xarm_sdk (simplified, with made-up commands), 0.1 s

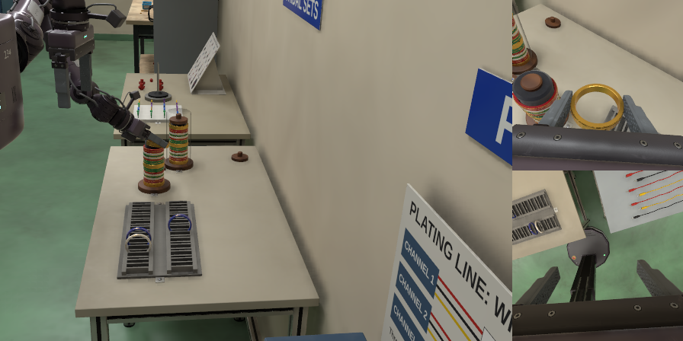R 348 -141 548, 0 0 -100, 0 -100 0, 110. L 350 549 200, 68 41 -61, 61 -78 14, 70. Base. Camera 737 -1193 858, -4 92 -39, 100 6 5
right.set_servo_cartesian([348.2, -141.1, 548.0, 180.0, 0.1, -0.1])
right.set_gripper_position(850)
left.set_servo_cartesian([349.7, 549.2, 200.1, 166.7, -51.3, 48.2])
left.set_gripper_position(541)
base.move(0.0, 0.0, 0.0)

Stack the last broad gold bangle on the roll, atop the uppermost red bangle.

right.set_servo_cartesian([348.0, -141.0, 547.9, 180.0, 0.1, 0.0])
left.set_servo_cartesian([334.1, 591.0, 202.6, 170.9, -58.7, 40.0])
left.set_gripper_position(480)
base.move(0.1, 0.0, 0.0)
